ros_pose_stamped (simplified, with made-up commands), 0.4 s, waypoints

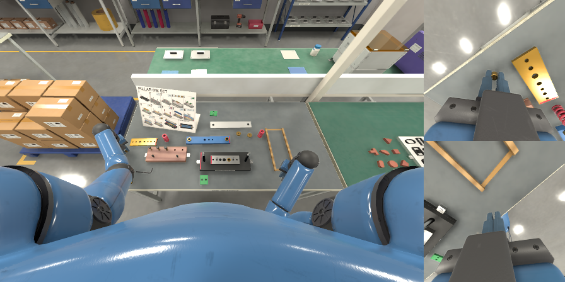R 317 -381 98, 1 0 -100, -57 -82 0, 5. L 494 553 36, 0 0 -100, 71 -71 0, 15. Base. Head 0 60. Camera 97 1 848, 50 0 -87, 0 -100 0
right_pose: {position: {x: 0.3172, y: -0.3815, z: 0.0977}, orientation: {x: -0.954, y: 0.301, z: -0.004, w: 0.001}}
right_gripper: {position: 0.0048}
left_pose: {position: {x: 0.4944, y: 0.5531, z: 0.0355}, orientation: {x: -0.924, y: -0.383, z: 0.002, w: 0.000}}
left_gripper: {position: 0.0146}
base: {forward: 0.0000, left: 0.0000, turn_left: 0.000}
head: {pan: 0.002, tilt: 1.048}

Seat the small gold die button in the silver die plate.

right_pose: {position: {x: 0.3170, y: -0.3817, z: 0.0977}, orientation: {x: -0.954, y: 0.301, z: -0.004, w: 0.001}}
right_gripper: {position: 0.0074}
left_pose: {position: {x: 0.4771, y: 0.5031, z: 0.0703}, orientation: {x: -0.909, y: -0.418, z: 0.001, w: 0.001}}
left_gripper: {position: 0.0002}
base: {forward: -0.0001, left: -0.0001, turn_left: 0.000}
